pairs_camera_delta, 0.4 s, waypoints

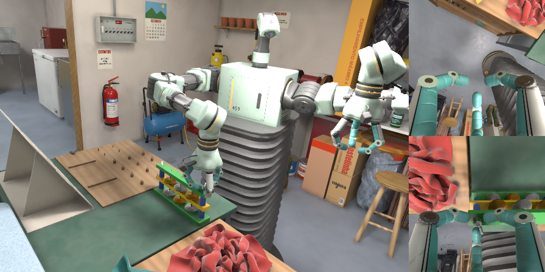R -1 167 886, -6 92 40, -23 -40 89, 27, tips 0 -22 132, 18 11 133, -19 10 133. L 399 38 794, -7 93 36, -99 -3 -13, 31, tips 0 23 132, 20 -12 133, -20 -12 133. Base. Camera 1410, 8 -93 -36

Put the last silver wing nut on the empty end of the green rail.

R: position x=-2 y=-26 z=-7 rotation rx=-0.1 ry=+0.0 rz=+0.0 grip=-1 thumb thumb_x=+0 thumb_y=+1 thumb_z=+1 index index_x=+0 index_y=+0 index_z=+0 middle middle_x=+0 middle_y=+0 middle_z=+0 | L: position x=+0 y=+0 z=+0 grip=+1 thumb thumb_x=+0 thumb_y=+0 thumb_z=+0 index index_x=+0 index_y=+0 index_z=+0 middle middle_x=+0 middle_y=+0 middle_z=+0 | base forward=+0 left=+0 turn_left=+0.0
